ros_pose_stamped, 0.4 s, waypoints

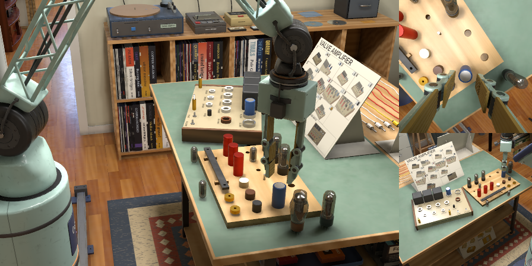R 683 -202 129, 0 0 -100, 71 -70 0, 47. Camera 233 -1270 809, 19 87 -45, 98 -22 0
pose: {position: {x: 0.6830, y: -0.2019, z: 0.1287}, orientation: {x: -0.922, y: -0.387, z: 0.001, w: 0.001}}
gripper: {position: 0.0465}

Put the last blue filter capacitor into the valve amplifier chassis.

pose: {position: {x: 0.6830, y: -0.2019, z: 0.0720}, orientation: {x: -0.922, y: -0.386, z: 0.002, w: 0.001}}
